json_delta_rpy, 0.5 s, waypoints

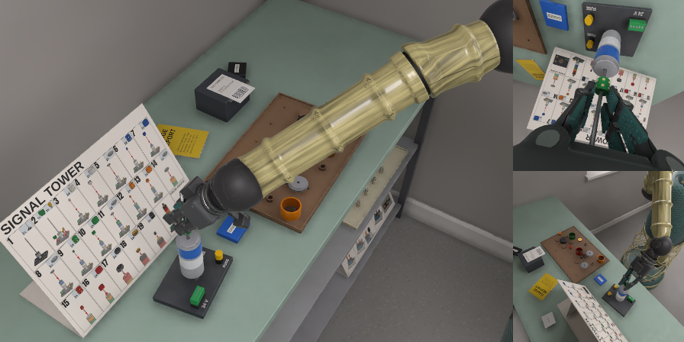R 814 249 223, 61 1 -79, -1 100 0, 21. Base. Camera 307 757 1122, 37 -57 -74, -84 -54 0

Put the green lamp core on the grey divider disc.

{"arm": {"position": {"x": -0.7, "y": -0.5, "z": -26.9}, "rotation": {"roll": 0.1, "pitch": 0.1, "yaw": 0.0}, "grip": 0.10}}
